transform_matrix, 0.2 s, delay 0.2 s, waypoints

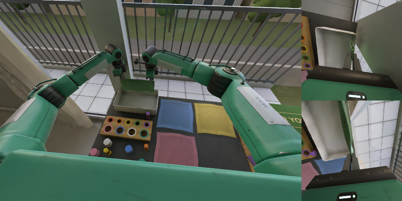R 708 55 199, 13 -1 -99, 99 -4 13, 4. L 717 257 196, 12 -2 -99, 99 -4 12, 6. Base. Head 5 52. Camera 132 8 722, 61 5 -79, 9 -100 0
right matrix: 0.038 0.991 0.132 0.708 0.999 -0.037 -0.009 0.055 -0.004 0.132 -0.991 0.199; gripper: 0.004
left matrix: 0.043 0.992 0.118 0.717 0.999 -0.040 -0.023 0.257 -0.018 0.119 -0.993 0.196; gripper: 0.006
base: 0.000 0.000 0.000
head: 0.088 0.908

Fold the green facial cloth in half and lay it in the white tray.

right matrix: 0.034 0.995 0.095 0.711 0.999 -0.034 -0.003 0.054 0.000 0.095 -0.995 0.155; gripper: 0.002
left matrix: 0.038 0.995 0.091 0.719 0.999 -0.037 -0.012 0.256 -0.009 0.092 -0.996 0.152; gripper: 0.007
head: 0.097 0.908
